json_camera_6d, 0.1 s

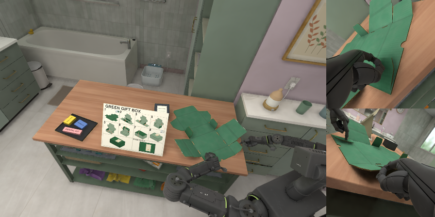R 593 273 1296, -50 69 52, -80 -60 3, 0, tips 27 65 80, 19 87 104, 5 34 54, -8 31 50, -19 32 46. L 307 353 1187, -5 66 75, -30 71 -64, 0, tips 27 -65 79, 18 -84 104, 5 -34 54, -8 -32 49, -18 -31 46. Base. Camera 1074, 8 -71 -70
{"right": {"position": [0.593, 0.273, 1.296], "rotation": [-0.332, 0.397, -0.856, -0.797, -0.604, 0.029], "gripper": 0.000, "thumb": [0.027, 0.065, 0.080], "index": [0.019, 0.087, 0.104], "middle": [0.005, 0.034, 0.054], "ring": [-0.008, 0.031, 0.050], "little": [-0.019, 0.032, 0.046]}, "left": {"position": [0.307, 0.353, 1.187], "rotation": [0.953, 0.257, -0.161, -0.299, 0.707, -0.641], "gripper": 0.000, "thumb": [0.027, -0.065, 0.079], "index": [0.018, -0.084, 0.104], "middle": [0.005, -0.034, 0.054], "ring": [-0.008, -0.032, 0.049], "little": [-0.018, -0.031, 0.046]}, "base": [0.000, 0.000, 0.000]}

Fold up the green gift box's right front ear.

{"right": {"position": [0.567, 0.270, 1.273], "rotation": [-0.344, 0.440, -0.830, -0.838, -0.542, 0.061], "gripper": 0.000, "thumb": [0.028, 0.065, 0.080], "index": [0.031, 0.099, 0.098], "middle": [0.005, 0.033, 0.054], "ring": [-0.008, 0.031, 0.050], "little": [-0.019, 0.031, 0.046]}, "left": {"position": [0.306, 0.366, 1.194], "rotation": [0.951, 0.262, -0.166, -0.303, 0.664, -0.684], "gripper": 0.000, "thumb": [0.027, -0.066, 0.079], "index": [0.021, -0.065, 0.106], "middle": [0.005, -0.033, 0.054], "ring": [-0.008, -0.032, 0.049], "little": [-0.018, -0.031, 0.046]}, "base": [0.000, 0.000, 0.000]}
